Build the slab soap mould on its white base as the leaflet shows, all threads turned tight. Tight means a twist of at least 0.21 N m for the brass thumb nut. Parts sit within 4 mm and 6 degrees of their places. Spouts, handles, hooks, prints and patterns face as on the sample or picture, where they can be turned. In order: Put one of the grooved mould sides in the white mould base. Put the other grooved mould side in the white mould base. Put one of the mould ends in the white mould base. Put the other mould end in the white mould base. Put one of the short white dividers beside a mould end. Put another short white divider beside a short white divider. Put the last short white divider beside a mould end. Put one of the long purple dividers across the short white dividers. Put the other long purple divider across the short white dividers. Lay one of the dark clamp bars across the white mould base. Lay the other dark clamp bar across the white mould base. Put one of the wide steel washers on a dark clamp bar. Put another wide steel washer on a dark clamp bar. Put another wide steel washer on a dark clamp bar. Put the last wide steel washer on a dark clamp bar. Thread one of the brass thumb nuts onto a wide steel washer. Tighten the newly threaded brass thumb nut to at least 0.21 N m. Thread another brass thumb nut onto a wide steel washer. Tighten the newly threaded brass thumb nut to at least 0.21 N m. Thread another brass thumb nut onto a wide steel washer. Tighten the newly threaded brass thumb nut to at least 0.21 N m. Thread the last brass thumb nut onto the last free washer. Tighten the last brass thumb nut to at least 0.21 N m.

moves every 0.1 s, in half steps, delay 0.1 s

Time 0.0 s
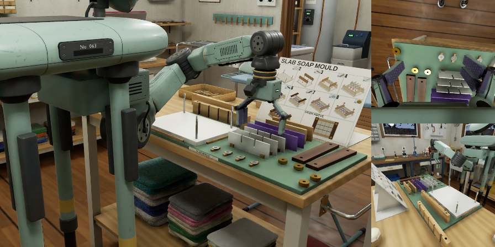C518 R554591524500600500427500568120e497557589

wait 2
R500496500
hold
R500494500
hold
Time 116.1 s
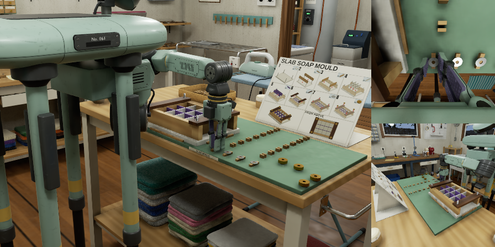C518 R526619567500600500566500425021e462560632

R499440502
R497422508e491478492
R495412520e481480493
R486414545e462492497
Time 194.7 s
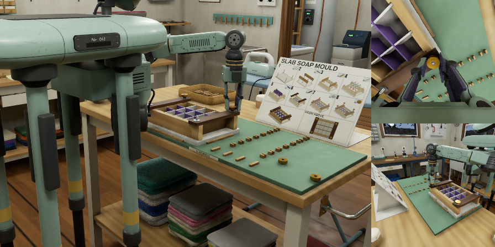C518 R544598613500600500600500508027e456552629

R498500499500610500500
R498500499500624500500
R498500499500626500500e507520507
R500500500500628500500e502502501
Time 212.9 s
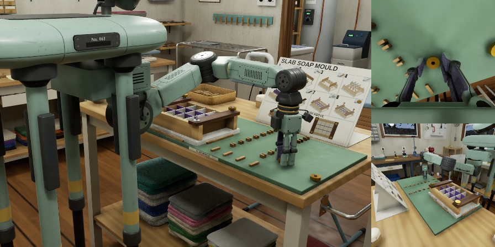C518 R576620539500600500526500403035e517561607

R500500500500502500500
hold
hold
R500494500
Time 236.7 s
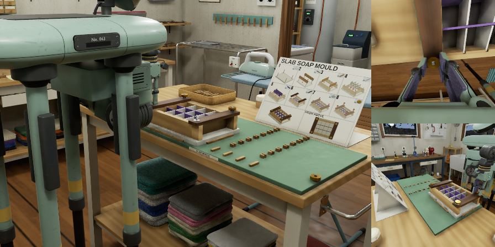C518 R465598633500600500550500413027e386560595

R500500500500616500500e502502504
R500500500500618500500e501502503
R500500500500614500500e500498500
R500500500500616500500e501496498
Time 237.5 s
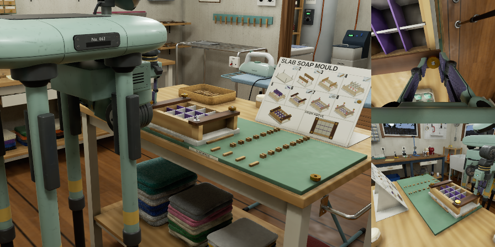C518 R465598633500600500411500455027e386559595

R500500500500610500500e500500500
R500500500500596500500e498500499
R500500500500578500500e499494497
R500500500500546500500
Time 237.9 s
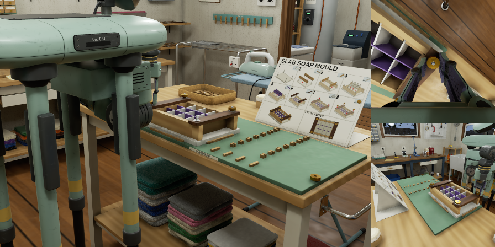C518 R465598632500600500402500519027e386559594

hold
hold
hold
R501500503500500500513
hold
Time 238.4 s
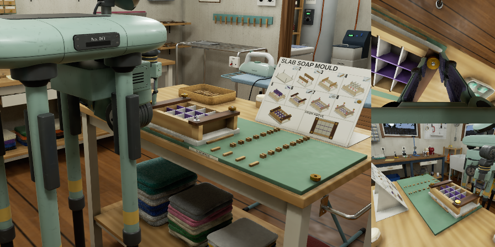C518 R465598632500600500407500538027e386559594

hold
hold
hold
hold
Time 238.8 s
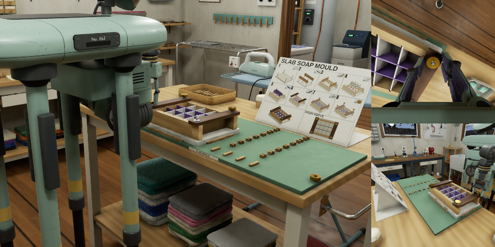C518 R465598632500600499407500538040e386559594

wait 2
R501492498
R504482498
R515462488500496500500
R529450473500488500500
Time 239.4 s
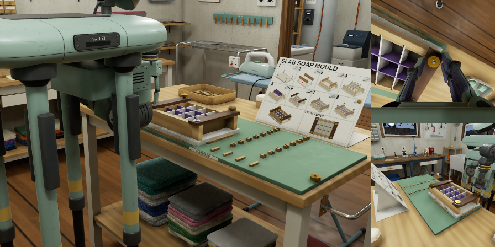C518 R465596632500600500407500537040e386558594

R553454448500478500500e527460510
R572474429500472500503e535474527
R587490417500466500500e548486548
R594496410500462500500e564498568
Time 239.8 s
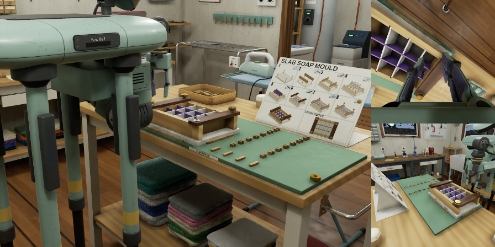C518 R477588621500600500403500522042e392551597

R599500406498460499500e579500577
R597502407498460499500e591494573
R599502406498460499500e604484567
R596500406498462499500e614480559
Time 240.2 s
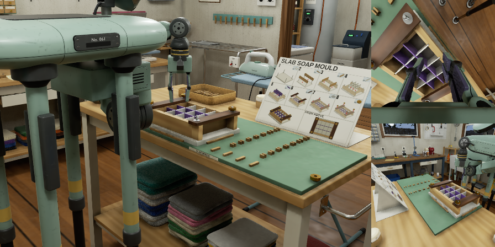C518 R496588602499600501400499495043e407549611

R599500406499462497500e634484557
R597502407499462497500e640486547
R600502404498460499500e658496542
R597500407498460499500e666510532
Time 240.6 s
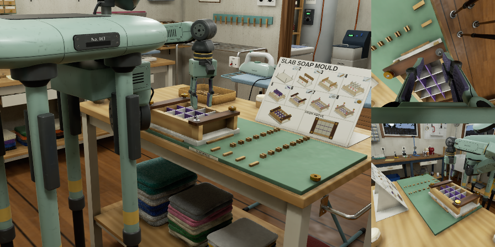C518 R516588583499600501405500468043e433545622

R597500408499462497500e669512516
R597500407499462497500e663506495
R599500406499460497500e659506479
R599500406498460499500e653512466
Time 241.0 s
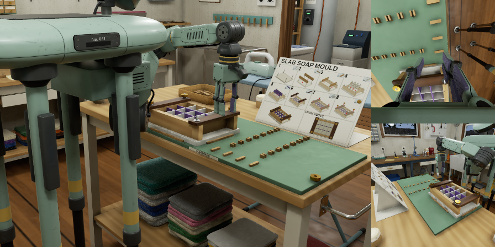C518 R535587564499600501418500443043e467545625

R599502406498460499500e641508451
R600504407499460497500e635514442
R599510409499462497500e619506433
R597520407499462497500e615520428
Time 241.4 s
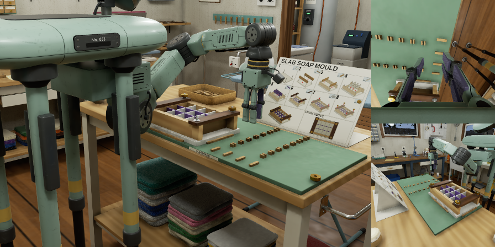C518 R555588545499600500436500423043e497547615

R600540407499460497500e607524423
R599562409499462497500e595526420
R599578409499462497500e586524415
R594584413499462497500
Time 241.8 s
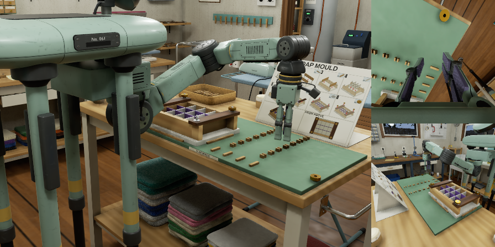C518 R575597526499600500459500409043e519550599

R585580421499466497500
R570568437499472497500
R546546460499482497500
R525526483
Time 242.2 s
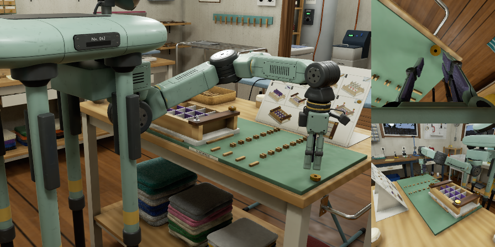C518 R590611511499600500481500402043e533556582

R512512496499498497500
hold
hold
hold
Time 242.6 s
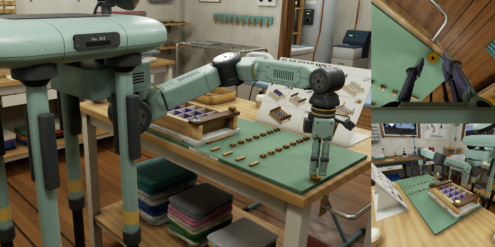C518 R592613509500600500482500402043e535558579

hold
R502504501
R502512501
R502524501500498500500
R503532499
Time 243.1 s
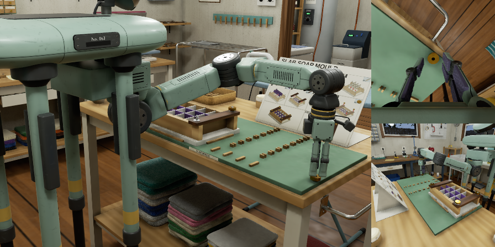C518 R592614510500600500482500402043e535558580

R503528499500496500500
R502520501500496500476
R500508500500500500500
hold
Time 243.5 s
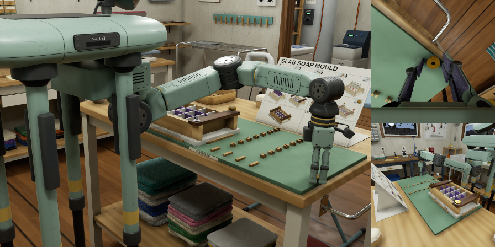C518 R593620510500600500485500401041e536561580

R500500500500504500500
R500500500500502500500
hold
R500500500
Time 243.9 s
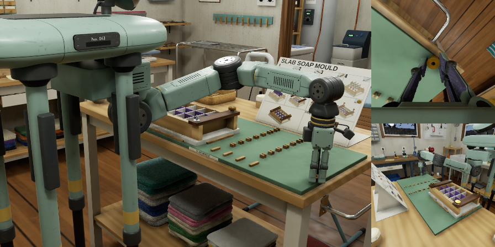C518 R593620510500600500483500401027e536561580

hold
hold
R499494502
R498482503500498500500
